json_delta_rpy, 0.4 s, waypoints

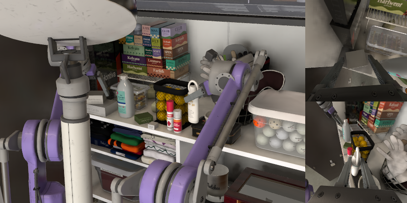R 460 41 1366, 29 80 -53, 94 -35 0, 26. L 461 444 1311, 52 15 -84, 38 -92 7, 76. Camera -497 -502 1779, 76 55 -36, 57 -82 -4

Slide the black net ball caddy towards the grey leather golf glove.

{"right": {"position": {"x": -0.2, "y": -0.5, "z": 0.6}, "grip": 0.30}, "left": {"position": {"x": -25.4, "y": -41.4, "z": 52.0}, "rotation": {"roll": 2.5, "pitch": -5.8, "yaw": -5.8}, "grip": 0.88}}
